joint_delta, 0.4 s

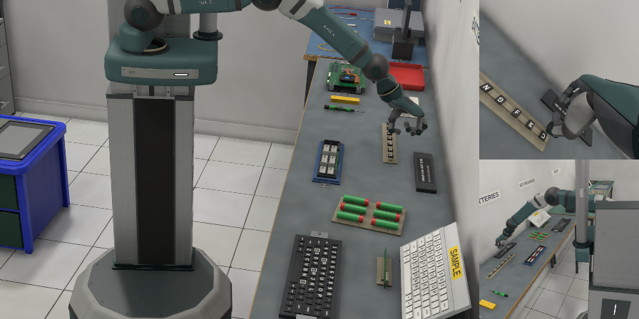R joints -82 71 56 16 0, 150 747 71, 0 0 -100, 14 99 0, 15, tips 17 26 106, 18 68 107, 6 44 74. Torso joints 724. Base. Camera 1918 196 922, -88 4 -47, 2 100 4

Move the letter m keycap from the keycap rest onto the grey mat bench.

R499481575441538499t500500500i500500500m500500500 B500500500
